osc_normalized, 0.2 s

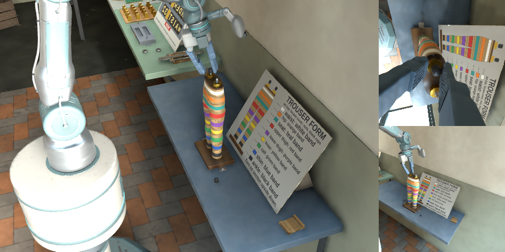R 522 -31 344, 25 -10 -96, 88 -39 27, 23. Base. Camera -8 -1138 1041, 29 74 -60, 92 -39 -4

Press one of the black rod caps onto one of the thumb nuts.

[0.000, -0.033, 0.130, -0.001, 0.001, 0.014, 0.49, 0.000, 0.000, 0.000]
